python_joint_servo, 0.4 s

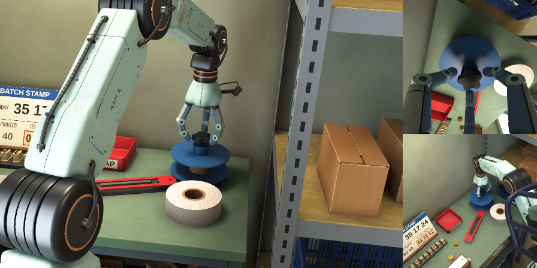R joints 27 35 73 4 65 167, 518 -262 127, -1 0 -100, -97 26 1, 55, tips 0 -35 146, 31 18 147, -31 17 146. Torso joints 254. Base. Camera -643 -159 659, 91 -8 -41, -6 -100 5
arm.servo_j([0.465, 0.611, 1.275, 0.077, 1.126, 2.908])
arm.gripper.move(0.055)
arm.move_thumb(0.000, -0.035, 0.146)
arm.move_index(0.031, 0.018, 0.147)
arm.move_middle(-0.031, 0.017, 0.146)
torso.move(0.254)
base.move(0.000, 0.000, 0.000)

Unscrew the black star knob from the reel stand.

arm.servo_j([0.464, 0.607, 1.282, 0.072, 1.118, 2.950])
arm.gripper.move(0.053)
arm.move_thumb(0.000, -0.033, 0.146)
arm.move_index(0.029, 0.017, 0.147)
arm.move_middle(-0.029, 0.016, 0.146)
